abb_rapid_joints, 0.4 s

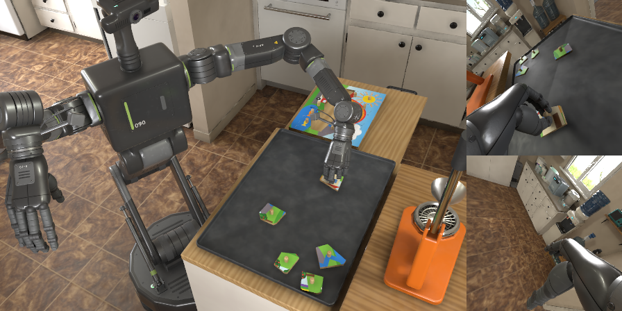R joints 124 46 -79 74 -106 104 -136, 531 -349 460, 0 0 -100, 92 -39 0, 96, tips 15 -12 123, 21 106 124, 4 106 125, -13 107 122, -28 104 102. L joints 101 76 -120 83 132 -49 -69, 452 438 39, 0 0 -100, -58 81 0, 4, tips 16 -35 124, 24 -54 125, 6 -55 126, -10 -41 64, -21 -39 57. Torso joints 296. Base. Camera 1195 -278 1102, -66 32 -68, 51 86 -8
T_ROB_R: MoveAbsJ [124.1,46.0,-79.5,74.1,-106.5,103.7,-136.0], vmax, fine, tool0;
T_ROB_R: g_MoveTo 96.0;
T_ROB_R: Set_thumb [14.9,-12.0,123.1];
T_ROB_R: Set_index [21.1,105.6,124.2];
T_ROB_R: Set_middle [4.0,106.3,125.3];
T_ROB_R: Set_ring [-12.5,106.7,121.6];
T_ROB_R: Set_little [-28.1,104.4,102.2];
T_ROB_L: MoveAbsJ [100.9,75.8,-119.7,82.6,131.8,-49.2,-68.8], vmax, fine, tool0;
T_ROB_L: g_MoveTo 4.5;
T_ROB_L: Set_thumb [15.6,-34.8,124.2];
T_ROB_L: Set_index [23.9,-53.5,125.4];
T_ROB_L: Set_middle [5.9,-55.0,125.5];
T_ROB_L: Set_ring [-9.6,-40.7,63.5];
T_ROB_L: Set_little [-21.4,-39.5,57.2];
Set_torso [296.4];
Set_base [0.0,0.0,0.0];

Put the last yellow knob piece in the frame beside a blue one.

T_ROB_L: MoveAbsJ [105.5,84.4,-116.7,84.8,127.6,-58.4,-68.6], vmax, fine, tool0;
T_ROB_L: g_MoveTo 0.0;
T_ROB_L: Set_thumb [15.7,-40.0,123.1];
T_ROB_L: Set_index [22.9,-49.6,124.4];
T_ROB_L: Set_middle [6.4,-51.7,123.4];
T_ROB_L: Set_ring [-9.6,-40.7,58.9];
T_ROB_L: Set_little [-20.9,-39.5,54.8];
Set_base [0.1,0.0,0.0];
